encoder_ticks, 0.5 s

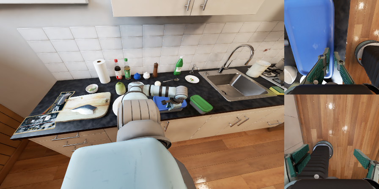R joints 70 0 46 0 -115 0, 552 -212 212, 0 0 -100, 0 -100 0, 120. L joints -6 62 114 44 -99 19, 296 475 92, 5 30 -95, 1 -95 -30, 11. Torso joints 484. Camera 32 81 658, 10 70 -71, 99 -14 0
2839,2048,2566,2048,738,2048,120,1978,2749,3349,2548,923,2269,11,484

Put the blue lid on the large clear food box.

2838,2047,2569,2047,736,2048,120,2023,2700,3309,2510,876,2212,0,484
